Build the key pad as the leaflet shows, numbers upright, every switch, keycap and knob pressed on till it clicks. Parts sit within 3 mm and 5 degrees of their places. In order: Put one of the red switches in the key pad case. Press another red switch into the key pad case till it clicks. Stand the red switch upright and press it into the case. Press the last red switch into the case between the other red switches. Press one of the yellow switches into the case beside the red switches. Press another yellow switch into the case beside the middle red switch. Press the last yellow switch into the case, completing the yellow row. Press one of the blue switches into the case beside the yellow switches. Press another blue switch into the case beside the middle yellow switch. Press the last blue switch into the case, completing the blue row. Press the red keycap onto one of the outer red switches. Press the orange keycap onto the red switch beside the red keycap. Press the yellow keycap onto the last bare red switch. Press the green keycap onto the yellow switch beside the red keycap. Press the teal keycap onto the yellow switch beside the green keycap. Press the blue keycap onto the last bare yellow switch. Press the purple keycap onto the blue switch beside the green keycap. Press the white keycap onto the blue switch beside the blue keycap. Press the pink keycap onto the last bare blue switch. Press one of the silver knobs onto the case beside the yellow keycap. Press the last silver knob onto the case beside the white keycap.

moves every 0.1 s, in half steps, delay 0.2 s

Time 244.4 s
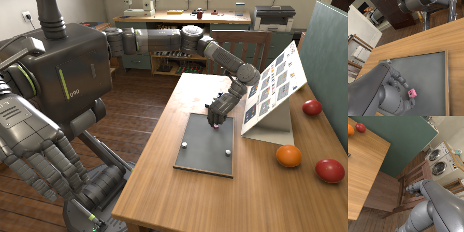C536 R446567307500600500587500451096t515488623i521606624m504606625r487607622l472604602e363556286 L535632414500600500591500541013t515472624i515434625m506456574r490460566l478461560e512566477

Lt499495500i500505500
Lt500495500i501505500
Lt500495500i501506500
Lt500498499i500503499
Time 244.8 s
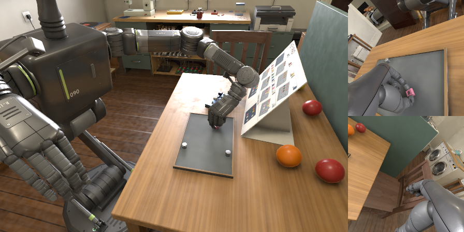C536 R445567308500600500587500451096t515488623i521606624m504606625r487607622l472604602e363556286 L535633414500600500591500541004t515467625i516439626m506456574r490460566l478461560e512566477

Lt500498499m500500498r500500499l501500498
L498498502r500500498
L498496502m500501497
L498490500r500499498l500499499
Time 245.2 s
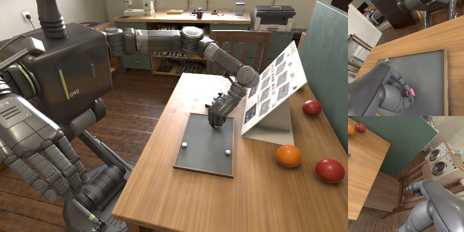C536 R446567307500600500587500451096t515488623i521606624m504606625r487607622l472604602e363556286 L535633414500600500591500541004t515467625i516440626m506456573r490460565l479461558e512566477

L500480500500496500500e500484502
L500470504500490500500
L501464514500476500500
L504462528500460500500
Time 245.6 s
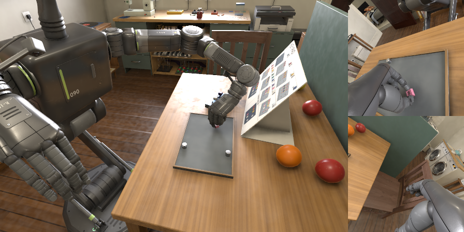C536 R446567307500600500587500451096t515488623i521606624m504606625r487607622l472604602e363556286 L535630414500600500590500543004t515467625i516440625m506457571r490459563l479460557e512564478

L507468546500442500500
L510474559500432500500
L511484569500428500500e457484605
L511488571500428500500
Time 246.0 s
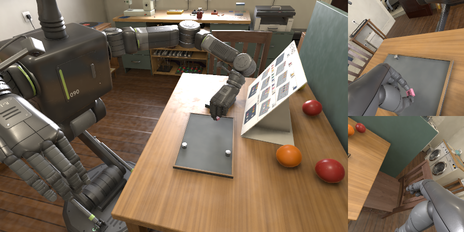C536 R445567308500600500587500451096t515488623i521606624m504606625r487607622l472604602e363556286 L537624422500600500571500570004t515467625i516440625m506457571r490459563l479460557e508561493

L511492569500428500500
L513494569500428500500
L513494569498426500500
L513494571498426500500
